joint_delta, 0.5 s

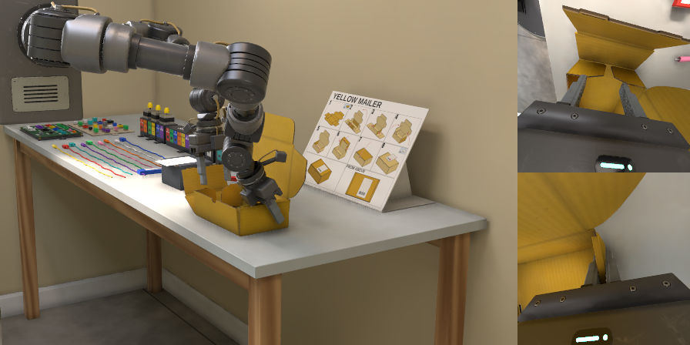R joints 82 27 -122 98 -35 -39 -41, 589 -180 32, 53 10 -84, 18 -98 0, 8. L joints 83 9 -101 91 -68 -9 90, 503 21 92, 5 -16 -99, 99 16 2, 60. Torso joints 845. Base. Camera -184 -1917 595, 37 90 -23, 92 -38 1

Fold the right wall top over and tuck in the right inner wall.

R494497495500510480494505 L476499495466522496482511
